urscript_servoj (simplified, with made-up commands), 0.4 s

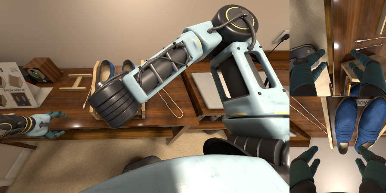R joints 112 16 -92 131 67 -112 34, 399 -43 308, 76 -22 -61, 27 96 -1, 95, tips 19 -55 131, 19 56 131, -19 55 131, -19 -55 131. L joints 40 96 -52 131 -104 57 26, 413 330 129, 35 -11 -93, 90 -24 37, 60, tips 18 38 131, 19 -38 131, -19 -38 131, -19 38 131. Torso joints 752. Base. Camera 123 -19 591, 58 -18 -80, -29 -96 0
right: servoj([1.9620, 0.2816, -1.6030, 2.2897, 1.1777, -1.9553, 0.5860])
right: rq_move(39)
right: set_thumb([0.019, -0.055, 0.131])
right: set_index([0.019, 0.056, 0.131])
right: set_middle([-0.019, 0.055, 0.131])
right: set_ring([-0.019, -0.055, 0.131])
left: servoj([0.6908, 1.6678, -0.9117, 2.2859, -1.8103, 1.0022, 0.4496])
left: rq_move(119)
left: set_thumb([0.018, 0.038, 0.131])
left: set_index([0.019, -0.038, 0.131])
left: set_middle([-0.019, -0.038, 0.131])
left: set_ring([-0.019, 0.038, 0.131])
set_torso([0.752])
set_base([0.000, 0.000, 0.0000])

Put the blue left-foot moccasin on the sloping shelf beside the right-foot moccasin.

right: servoj([2.1261, 0.4405, -1.6809, 2.3948, 1.3150, -1.7816, 0.5768])
right: rq_move(38)
right: set_thumb([0.019, -0.056, 0.132])
right: set_middle([-0.019, 0.056, 0.131])
left: servoj([0.6913, 1.6657, -0.9108, 2.2842, -1.8102, 1.0044, 0.4492])
left: rq_move(120)
left: set_middle([-0.019, -0.039, 0.131])
